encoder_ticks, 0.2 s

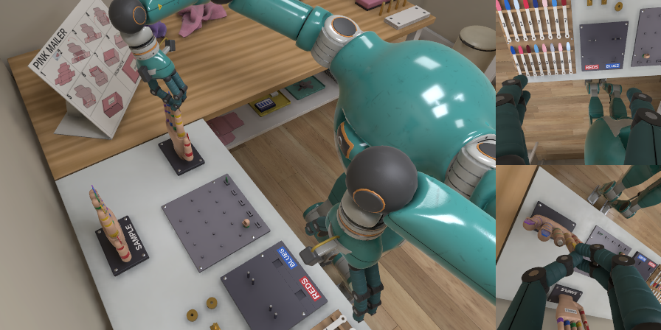R joints 119 79 -78 85 -61 104 85, 500 -293 232, -22 14 -97, -63 73 25, 0, tips 0 -3 144, 12 4 145, -12 3 145. L joints 127 87 -67 112 -61 107 -30, 411 255 302, 0 0 -100, 0 -100 0, 126, tips 0 75 145, 12 -74 147, -12 -74 147. Torso joints 401. Base. Camera 641 397 851, -28 -55 -79, -90 44 1
3400,2945,1158,3012,1354,3230,3015,0,0,-3,144,12,4,145,-12,3,145,3489,3033,1284,3328,1352,3262,1708,126,0,75,145,12,-74,147,-12,-74,147,401,0,0,2048

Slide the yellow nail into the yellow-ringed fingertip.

3395,2947,1156,3017,1353,3225,3015,0,0,5,140,12,-6,140,-12,-3,142,3489,3031,1284,3326,1352,3262,1708,126,0,75,145,12,-74,147,-12,-74,147,401,0,0,2048
